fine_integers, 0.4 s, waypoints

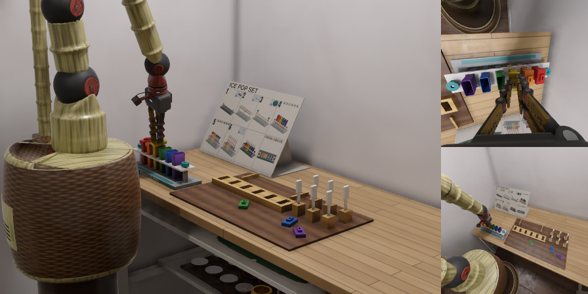R 363 257 143, 10 29 -95, -21 94 26, 11. Base. Camera -407 -1923 767, 40 87 -28, 91 -42 0
36345,25661,14335,-3020,29696,4258,1103,0,0,0

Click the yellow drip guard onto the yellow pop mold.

36640,25932,13841,-3021,29692,4342,619,-4,-1,-2
